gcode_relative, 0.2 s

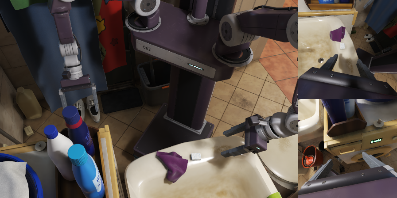R 425 -272 864, 43 38 -82, 67 -74 0, 110. L 318 299 933, 15 -55 -82, -97 -26 0, 72. Camera 838 285 1760, -53 -31 -79, -50 87 0

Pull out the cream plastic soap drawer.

T1 G91 G1 X2.3 Y1.0 Z-3.2
T2 G91 G1 X1.1 Y-2.5 Z-0.6 A0.0 B0.1 C0.5 S66.0
